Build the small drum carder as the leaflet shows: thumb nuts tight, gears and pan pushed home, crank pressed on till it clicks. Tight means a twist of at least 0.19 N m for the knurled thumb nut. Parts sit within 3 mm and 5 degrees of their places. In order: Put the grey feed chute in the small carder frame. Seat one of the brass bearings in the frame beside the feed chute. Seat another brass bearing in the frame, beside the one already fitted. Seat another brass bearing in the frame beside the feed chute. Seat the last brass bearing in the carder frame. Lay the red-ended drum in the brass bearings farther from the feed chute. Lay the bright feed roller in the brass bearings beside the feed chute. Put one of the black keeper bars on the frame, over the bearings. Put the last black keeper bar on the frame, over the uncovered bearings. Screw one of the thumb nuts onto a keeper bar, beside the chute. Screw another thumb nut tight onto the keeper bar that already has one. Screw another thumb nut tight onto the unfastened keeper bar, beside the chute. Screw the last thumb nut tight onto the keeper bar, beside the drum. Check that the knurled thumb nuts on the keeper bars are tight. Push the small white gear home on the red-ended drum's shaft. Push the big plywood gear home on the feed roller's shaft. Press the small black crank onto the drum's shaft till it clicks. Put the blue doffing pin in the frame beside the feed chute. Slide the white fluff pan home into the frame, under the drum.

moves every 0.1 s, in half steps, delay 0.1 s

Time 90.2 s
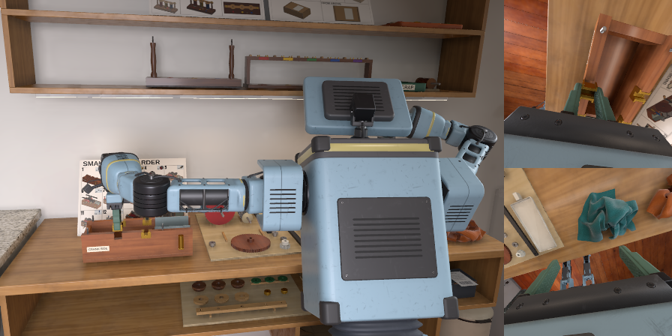C514 R623598627500600500599500512110e696562609 L393635578501600501478499598025e438586516

L500510500
L500510500
L500510500
L502510500e500510498
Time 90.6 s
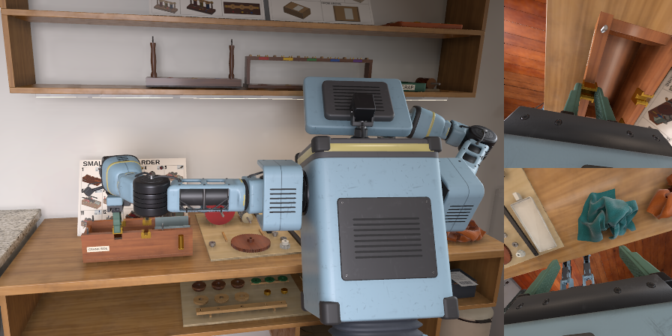C514 R623598627500600500599500512110e696562609 L393637578500600501478499598025e438586516

L502510500e500508500
L500508500
L500508500
L500510500
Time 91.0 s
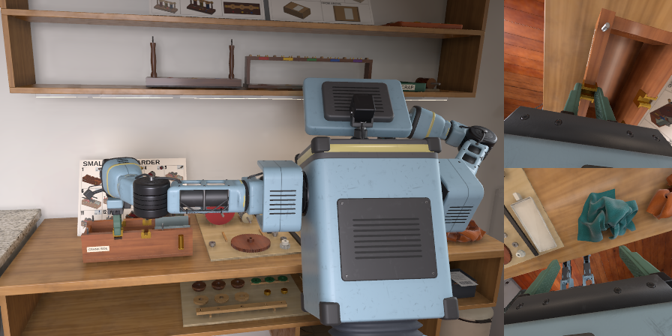C514 R623598627500600501599500512110e696563609 L393639578500600501478499598025e438587516

L500510500
L500510500
L500510500
L500510500
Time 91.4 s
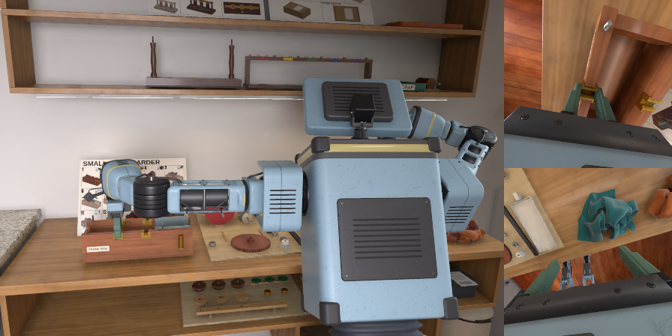C514 R623598627500600500599500512110e696563609 L393642578500600501478500598025e438587516

L500510500
L500510500
L500500500
hold
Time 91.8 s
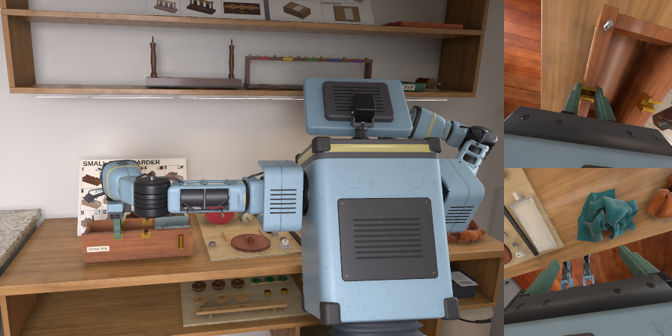C514 R623598627500600500599500512110e696563609 L393642579500600501478499598025e438587516

hold
hold
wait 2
L500500500498500500514
L500500500498500500511
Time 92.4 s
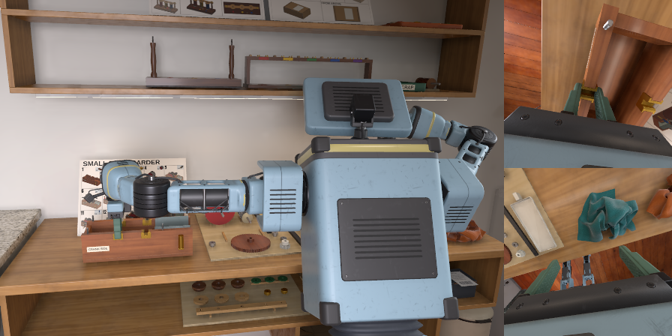C514 R623598627500600500599500512110e696563609 L393642579500600501478499598025e438587516

L500500500
hold
hold
hold
L500484500
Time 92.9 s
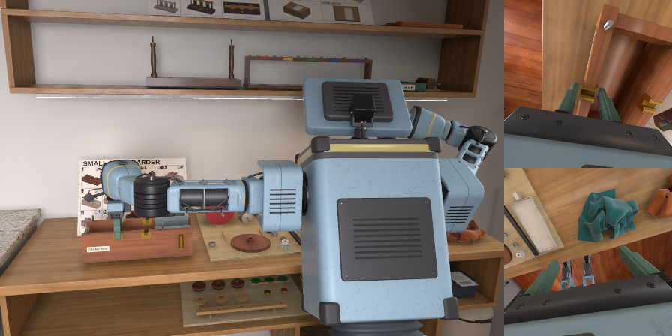C514 R623598627500600500599500512110e696563609 L393642578500600500478500598036e438587516

L500464500
L500448500
L500440502
L500448502
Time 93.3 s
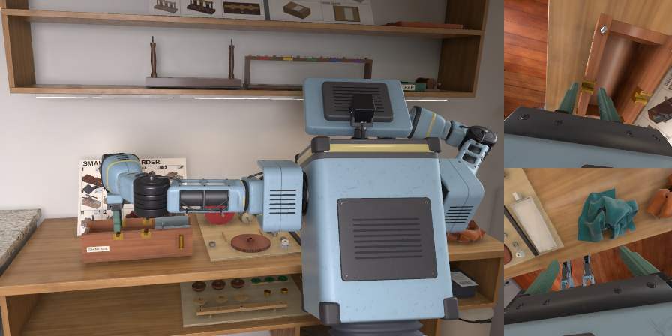C514 R623598627500600500599500512110e696563609 L393633578500600500478500598036e438587516

L500464500
L500480500
hold
hold
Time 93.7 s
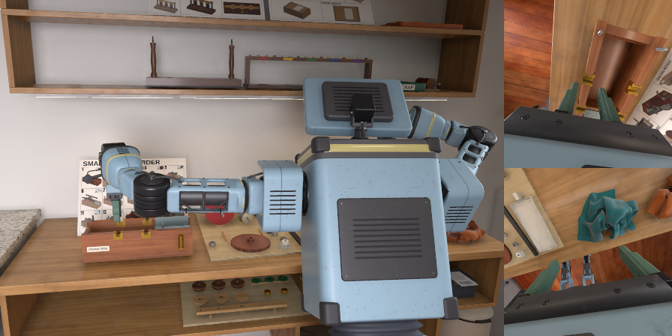C514 R623598627500600500599500512110e696563609 L393627578500600500478500598036e438586518

hold
B500502497
B499508487
B498517473
B497524461
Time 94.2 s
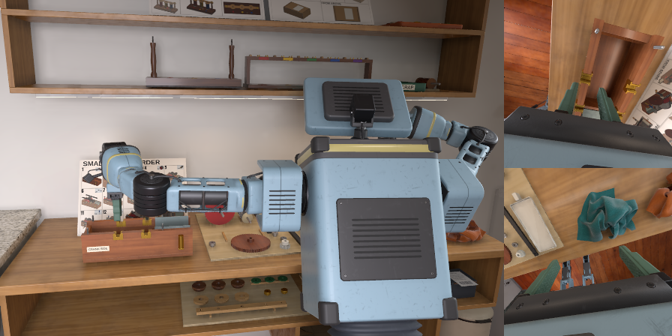C514 R624598626500600500599500510110e696563607 L393626581500600500480500598036e436586520

B497528455
B497529455
B497526459
B497520468
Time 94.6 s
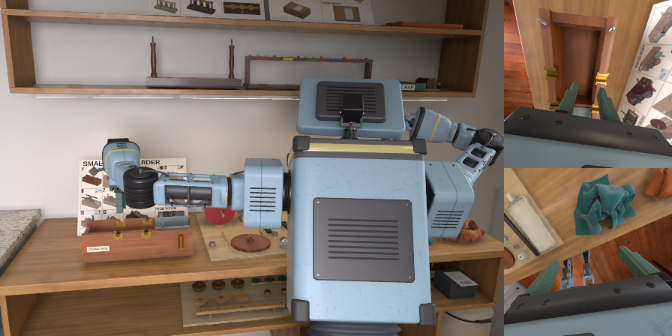C514 R624598618500600501600500497110e694563590 L390627603500600500492500600036e425586537

B498512480
hold
hold
hold
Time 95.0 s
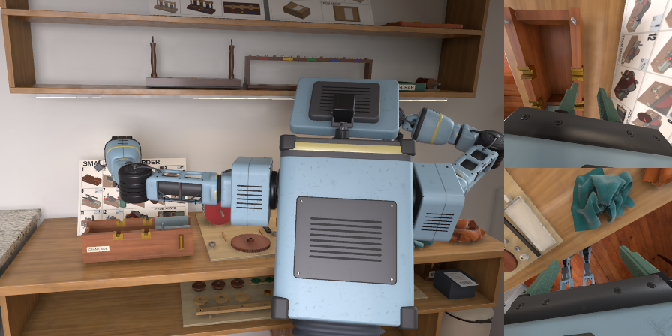C514 R624597614500600501600500490110e692563580 L389627614501600500499500600036e420586546

hold
hold
hold
hold
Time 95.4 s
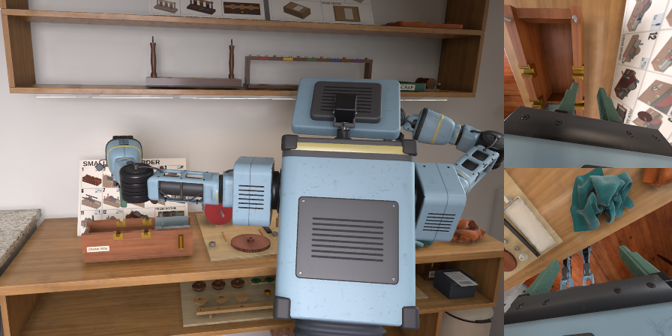C514 R624598614500600500600500491110e692563581 L390627614500600500499500600036e420586545

hold
L520498514500498500500
L542496530500494500500
L563494545500492500500
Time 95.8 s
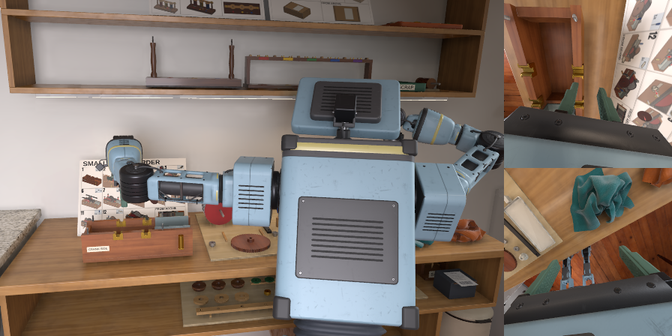C514 R624598614500600500600500491110e692563581 L391627615500600500498500600036e420586546

L580490556500490500500
L592488565500490500500
L596486567500490500540
L596484567500492500540
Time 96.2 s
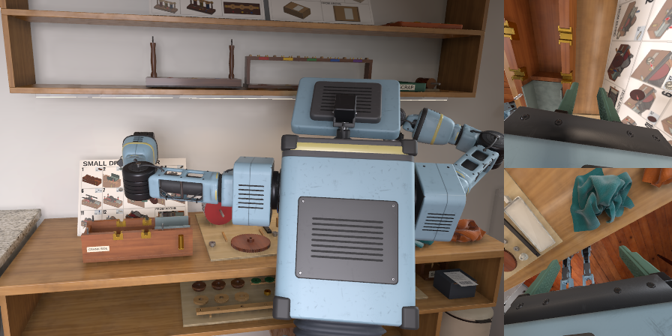C514 R624598614500600500600500491110e692563581 L408624627500600500491500600036e421587553

L596482565500494498540
L598482566500494498540
L596484565500494500540
L596488567500496500527e529496578
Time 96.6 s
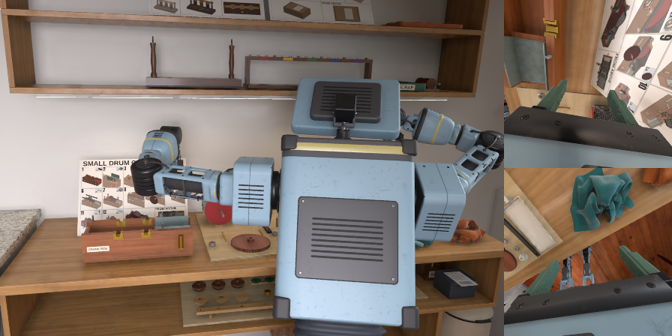C514 R624598614500600500600500491110e692563581 L429620641500600500486500599083e424587568

L596492569500496500500e535490579
L596494569502496500500e541494580
L594500569502494500500
L588512566500494498500
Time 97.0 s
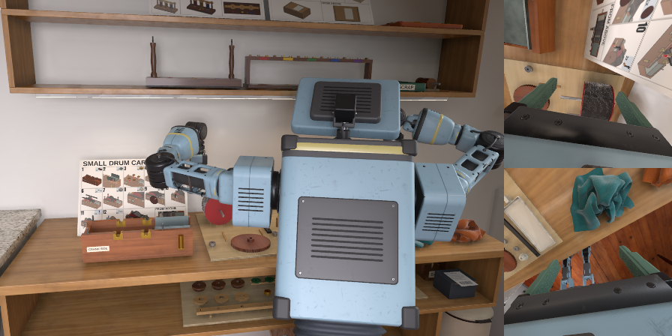C514 R624598614500600500600500491110e692563581 L450618656500600500482500598110e432586586

L581522561500494500500
L557532544502494500500
L532536526502494500500
L512526510
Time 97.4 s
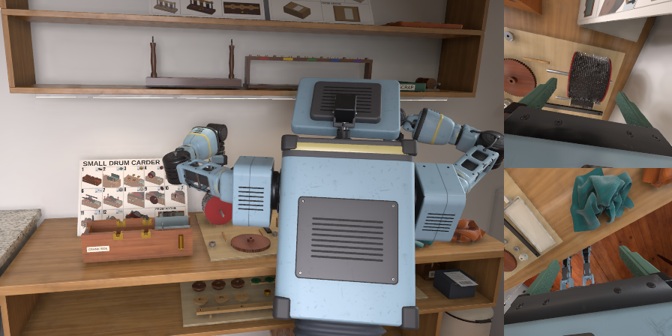C514 R625598614500600500600500491110e692563581 L467623669500600500477500597110e442588600

hold
L500502500
hold
hold
hold
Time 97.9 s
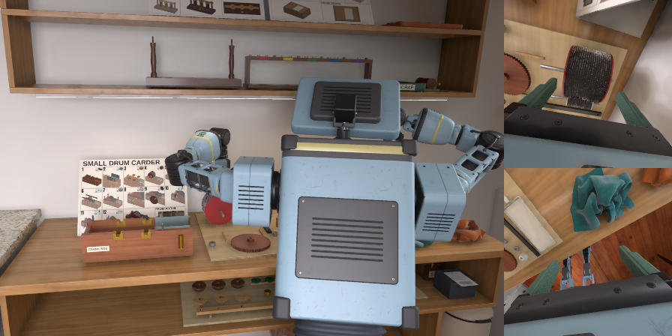C514 R624598614500600500600500491110e692563581 L469626671500600500476500597110e443589601

L501514496
L501528494500498498500
L501536494
L500536498
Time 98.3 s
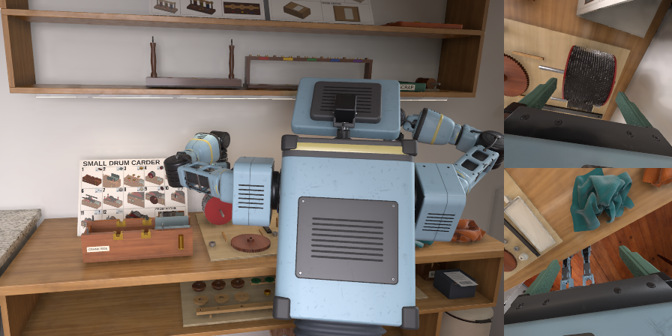C514 R624598614500600500600500491110e692563581 L469629670500600500475500597110e442590600

L500534500
L500530500
L500518500
hold
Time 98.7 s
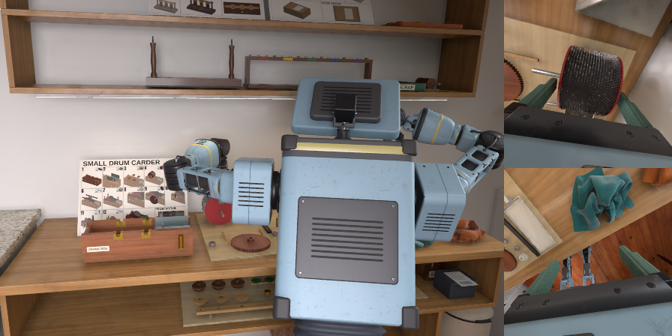C514 R624598614500600500600500491110e692563581 L469637670500600500475500597110e441593599

hold
L500500500500500500460
L500500500498500500460
L500500500498500500460e500492500
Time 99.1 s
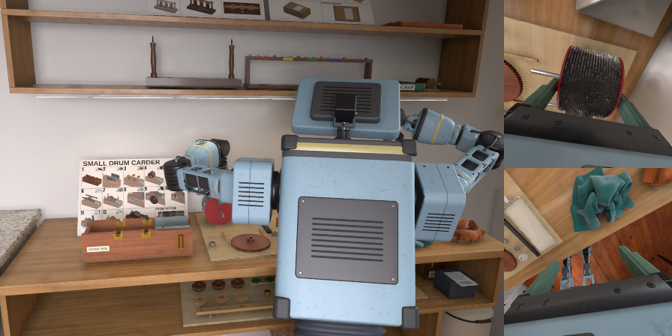C514 R624598614500600500600500491110e692563581 L469637670500600500475500597096e441594599

L500500500500500500460
L500500500500500500490
L500500500500500500490
L500500500500500500490
hold
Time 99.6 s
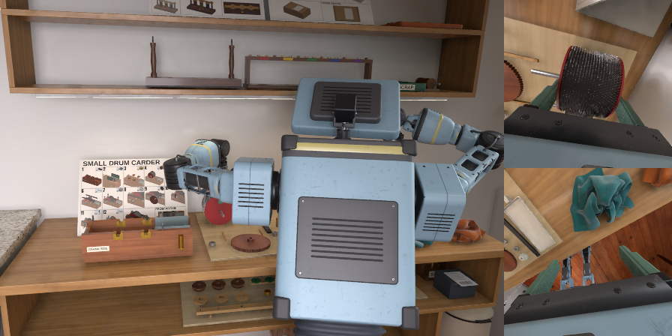C514 R624598614500600500600500491110e692563581 L469637670501600500475500597090e441593599

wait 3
L501480494
L501462482
L502452454
L504454419500502500500
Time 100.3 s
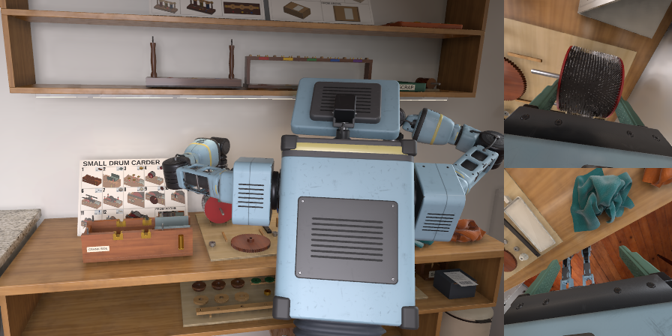C514 R624598614500600500600500491110e692563581 L469634668500600500475501597090e440592598

L500454394
L498454384
L496456380500500498500
L495458379
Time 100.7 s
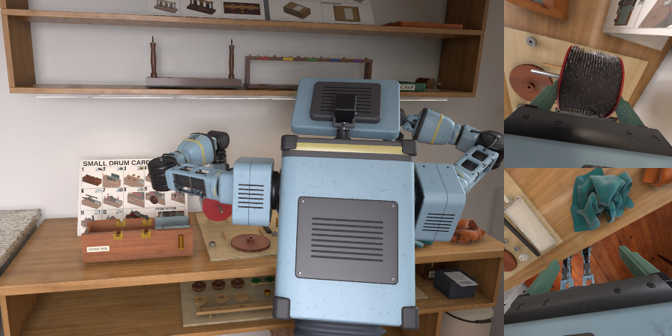C514 R624598614500600500600500491110e692563581 L469625647500600500476500597090e430589584

L489458378
L482456379498502500500
L474456380
L467458385
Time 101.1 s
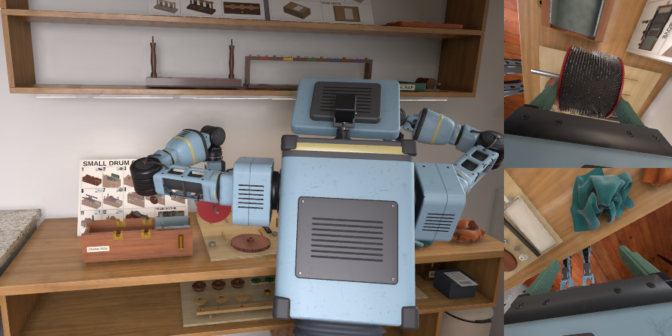C514 R624598614500600500600500491110e692563581 L466617621500600500476500597090e422586563

L450458392500500500500e492500383
L432458403e501500376
L409462427e511482378
L390468453e521458392
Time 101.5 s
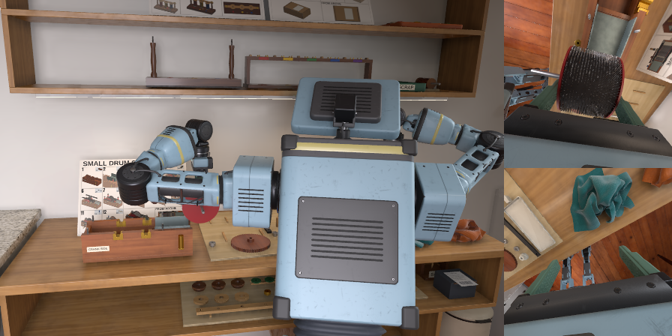C514 R624598614500600500600500491110e692563581 L456608597500600501477499597090e421585537

L380474479e524442421
L375476497e523432451
L370482510e520426479
L372486514e518426503
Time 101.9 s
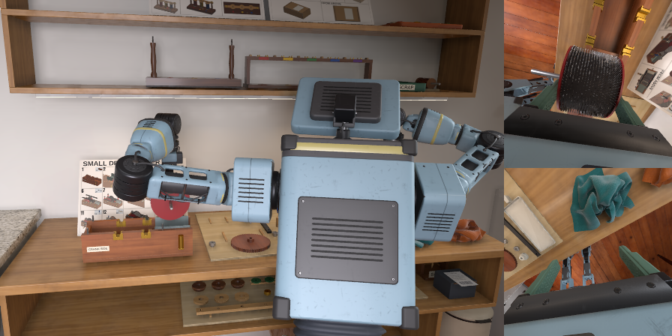C514 R624597614500600501600500491110e692562581 L431603591501600500477500597090e425574519

L370488512e509448520
L371492508502502502500e497482532
L386514501
L410536495
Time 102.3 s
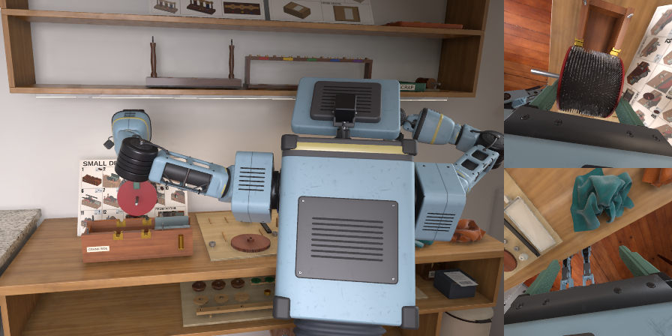C514 R624598614500600500600500491110e692562581 L407601593501600500477500597090e427564523

L446542495
L476538496
L494524497
L500510500
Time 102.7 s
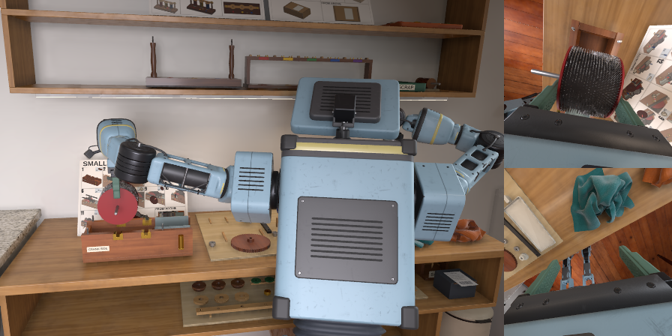C514 R624598614500600500600500491110e692563581 L390610593501600501478499597090e425567525

L500502500
hold
hold
hold
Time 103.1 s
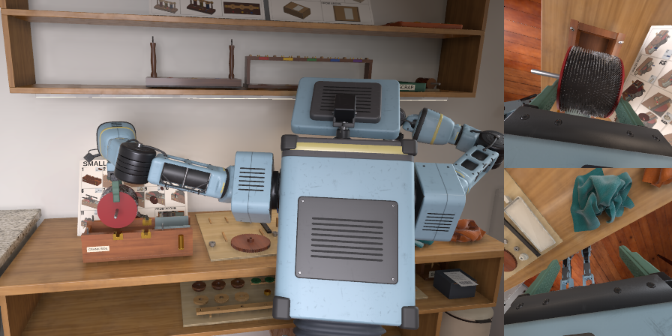C514 R624598614500600500600500491110e692563581 L390612593501600501478499597090e425567525

hold
L500498500
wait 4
L502494498
hold
hold
L502496500
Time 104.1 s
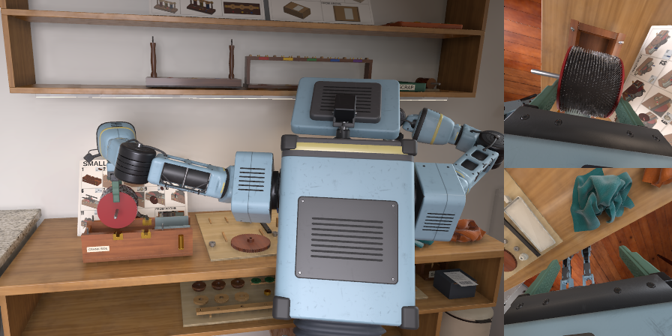C514 R624598614500600500600500491110e692563581 L390612593501600501478499597090e425567525

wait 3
L500500500500502500500
L500504500
L500506500
L500506500
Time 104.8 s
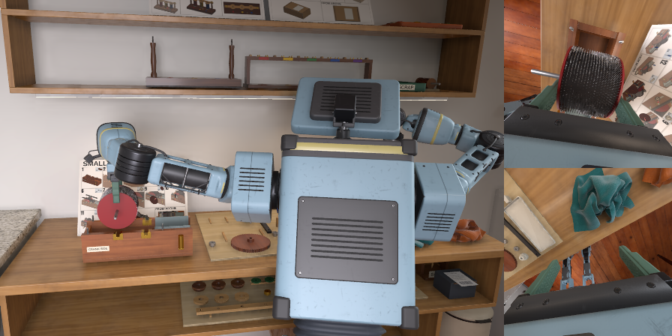C514 R624598614500600500600500491110e692563581 L390613593501600501478499598090e425567525

L500506500
L500506500
L502506500
L502506498
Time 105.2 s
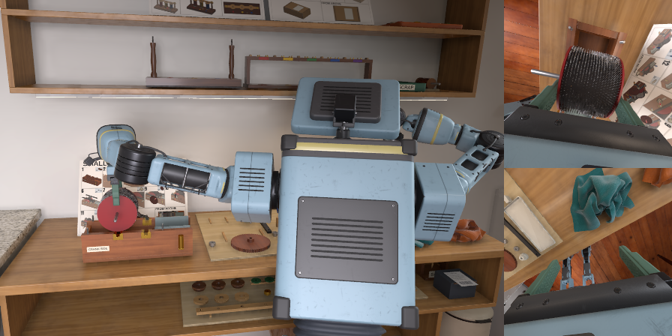C514 R624598614500600500600500491110e692563581 L390615593501600501478499598090e425567525

L500506498
L500506500
L502506500
L502506500
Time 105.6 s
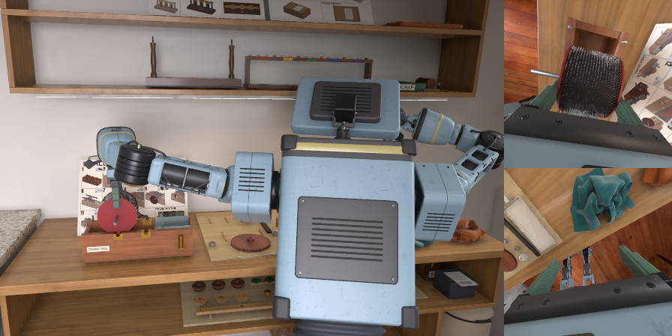C514 R624598614500600500600500491110e692563581 L390618593501600501478499598090e425568525

L502506498
L500506498
L500506500
L500506500
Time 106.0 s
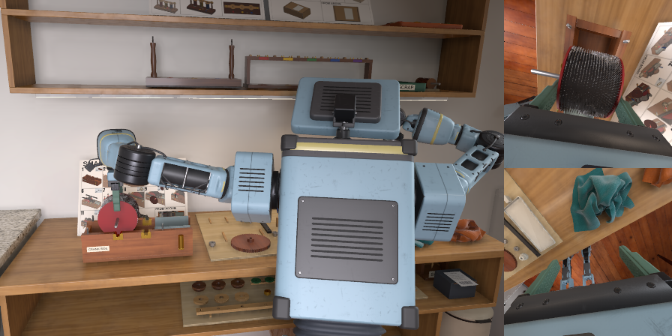C514 R624598614500600500600500491110e692563581 L390620593501600501478499598090e425568525

L502506500
L502506498
L500506498
L500506500
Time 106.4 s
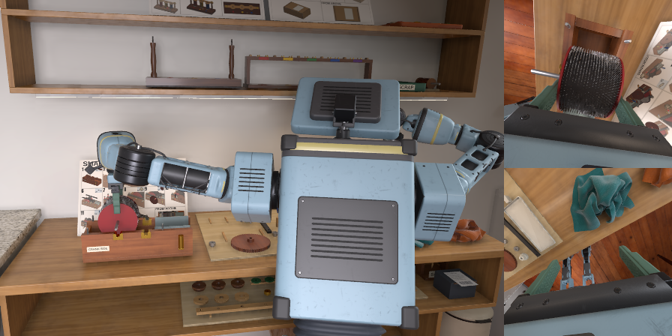C514 R624598614500600500600500491110e692563581 L390622593501600501478499598090e425568525

L500506500
L502506500
L502506500
L502506500
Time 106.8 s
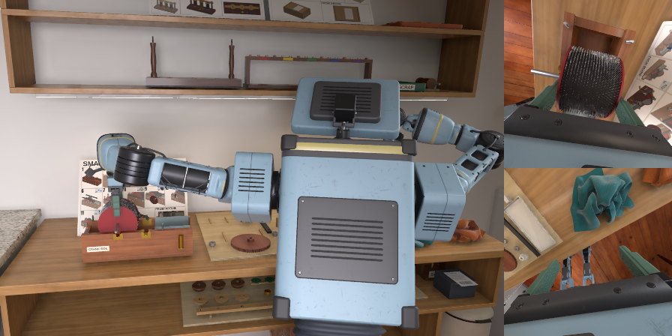C514 R624598614500600500600500491110e692563581 L390625593501600501478499598090e425569525

L500506498
L500506498
L502506500
L502508500
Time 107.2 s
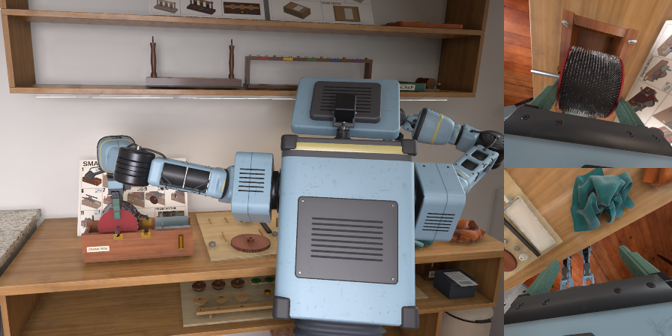C514 R624598614500600500600500491110e692563581 L390627593501600501478499598090e425569524

L500508500
L500506500
L502506498
L502506498
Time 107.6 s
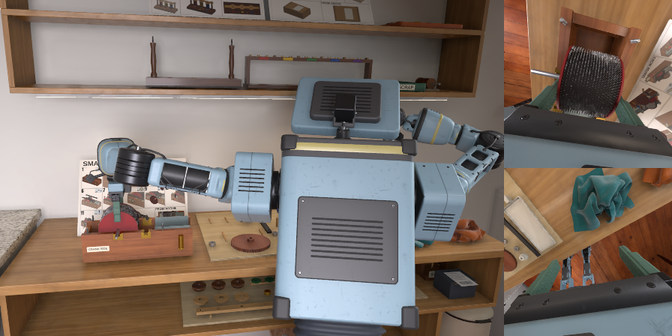C514 R624598614500600500600500491110e692563581 L390630593501600501478499598090e425569525

L500506500
L500506500
L500506500
L502506498
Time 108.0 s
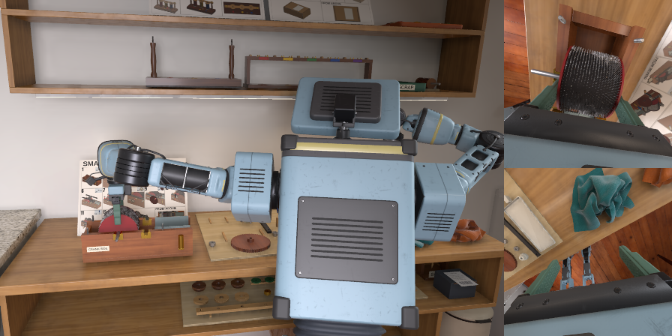C514 R624598614500600500600500491110e692563581 L390632593501600501478499598090e425570525

L500496500
hold
hold
hold
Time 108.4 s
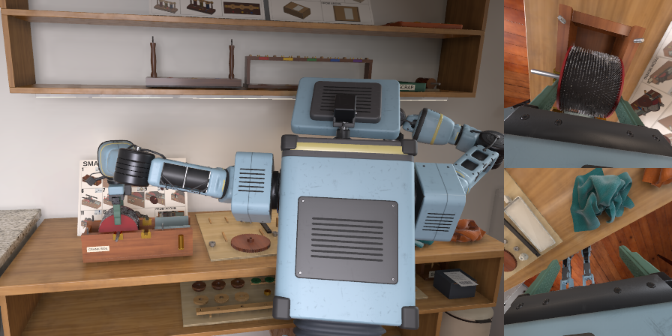C514 R624598614500600500600500491110e692563581 L390632593501600501478499598090e425570525

hold
hold
L502496498500500500520
L502500498
hold
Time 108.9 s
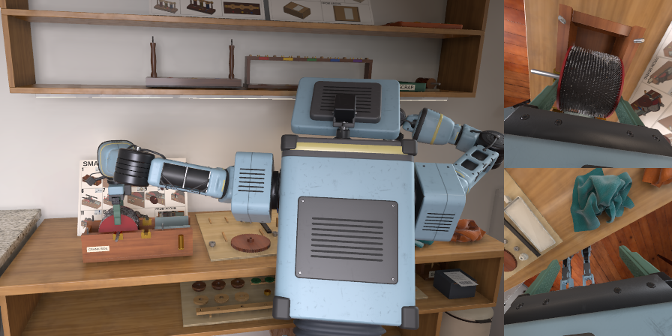C514 R624598614500600500600500491110e692563581 L390632593501600501478499598096e425570525

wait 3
L500500500
hold
hold
L498500502
hold
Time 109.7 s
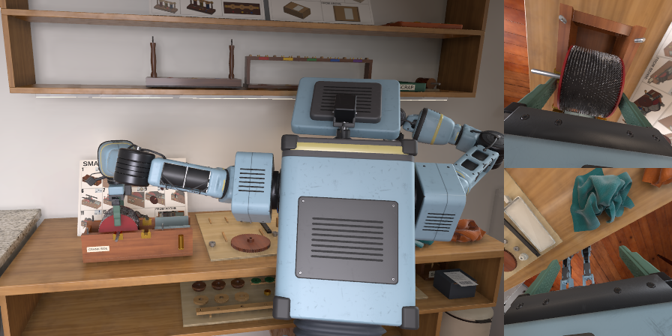C514 R624598614500600500600500491110e692563581 L390632593501600501478499598110e425570525

hold
L500498500
L500476500
L502452500
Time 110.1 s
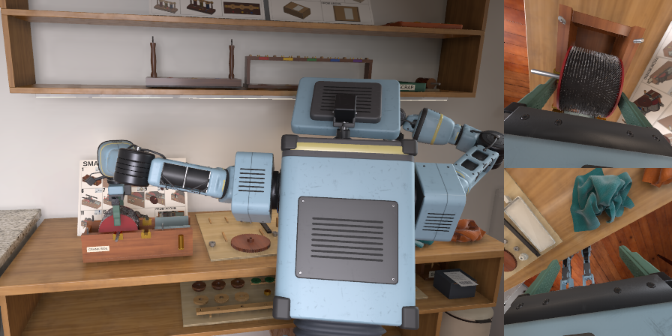C514 R624598614500600500600500491110e692563581 L390631593501600501478500598110e425570525

L507430505
L516422513
L537444531
L559474549
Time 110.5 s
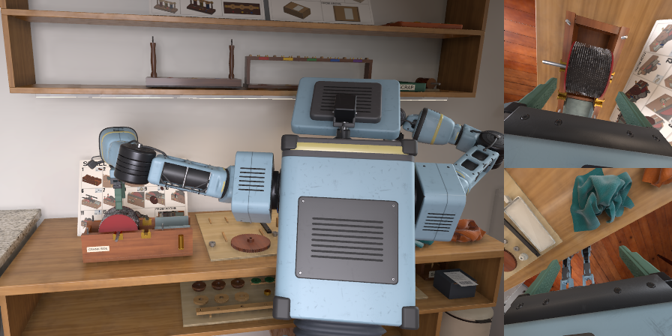C514 R624598614500600500600500491110e692563581 L393616595500600501478499598110e425567525

L578496564
L591510575500498500496
L598520580
L598526578
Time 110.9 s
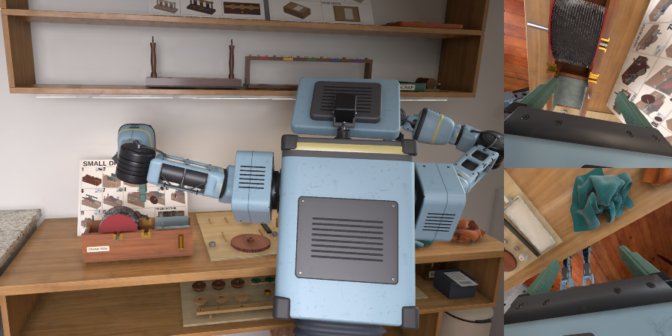C514 R624598614500600500600500491110e692563581 L410616610500600500478500597106e423569533

L597530576
L595532575
L594536577
L594536577
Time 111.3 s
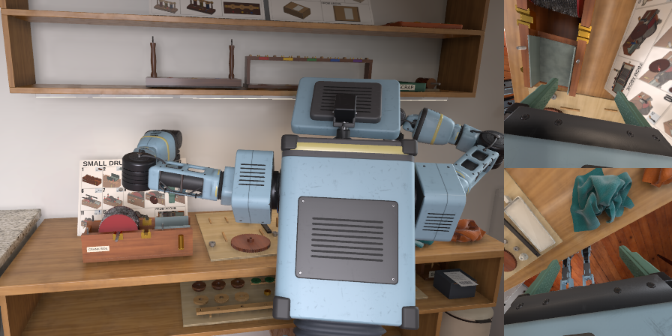C514 R624598614500600500600500491110e692563581 L429622624500600500477500597106e421579549

L595538575
L595538575e532574599
L597534576
L597528576
